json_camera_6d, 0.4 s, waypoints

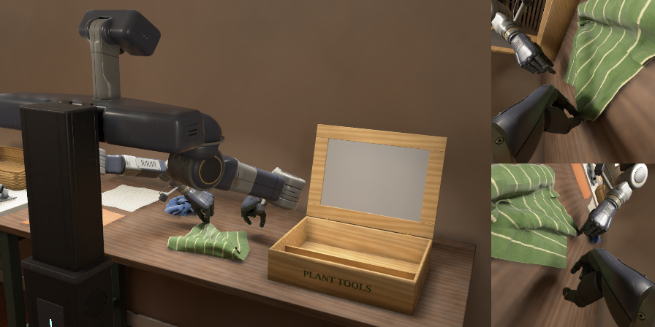R 34 212 1819, 17 79 59, -89 -14 43, 19, tips 15 23 124, 15 71 126, 7 43 74, -10 40 66, -22 39 59. L -147 211 1907, 17 78 60, -89 -14 43, 0, tips 15 -38 125, 17 -53 126, 6 -45 63, -10 -42 57, -22 -42 52. Base. Camera 1538, 2 -97 -25
{"right": {"position": [0.034, 0.212, 1.819], "rotation": [-0.422, 0.602, -0.678, -0.891, -0.138, 0.433], "gripper": 0.019, "thumb": [0.015, 0.023, 0.124], "index": [0.015, 0.071, 0.126], "middle": [0.007, 0.043, 0.074], "ring": [-0.010, 0.040, 0.066], "little": [-0.022, 0.039, 0.059]}, "left": {"position": [-0.147, 0.211, 1.907], "rotation": [-0.422, 0.608, -0.673, -0.891, -0.138, 0.433], "gripper": 0.000, "thumb": [0.015, -0.038, 0.125], "index": [0.017, -0.053, 0.126], "middle": [0.006, -0.045, 0.063], "ring": [-0.010, -0.042, 0.057], "little": [-0.022, -0.042, 0.052]}, "base": [0.000, 0.000, 0.000]}

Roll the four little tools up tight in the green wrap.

{"right": {"position": [-0.002, 0.219, 1.835], "rotation": [-0.422, 0.602, -0.678, -0.891, -0.138, 0.432], "gripper": 0.019, "thumb": [0.015, 0.023, 0.124], "index": [0.015, 0.070, 0.125], "middle": [0.007, 0.043, 0.074], "ring": [-0.010, 0.040, 0.066], "little": [-0.021, 0.039, 0.060]}, "left": {"position": [-0.147, 0.211, 1.907], "rotation": [-0.421, 0.608, -0.672, -0.891, -0.138, 0.433], "gripper": 0.000, "thumb": [0.016, -0.050, 0.121], "index": [0.018, -0.041, 0.122], "middle": [0.006, -0.045, 0.063], "ring": [-0.011, -0.043, 0.056], "little": [-0.021, -0.041, 0.052]}, "base": [0.000, 0.000, 0.000]}
